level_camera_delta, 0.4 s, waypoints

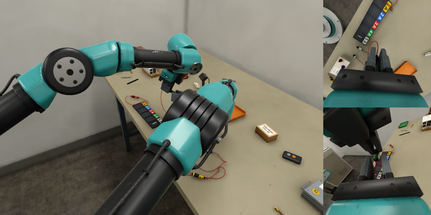R 42 469 719, -85 0 53, 52 23 82, 23. L 4 444 746, -29 94 19, 54 -1 84, 11. Camera 600, -2 59 81, 100 4 0

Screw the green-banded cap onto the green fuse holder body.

R506497509584501447500 L500500500500500500489
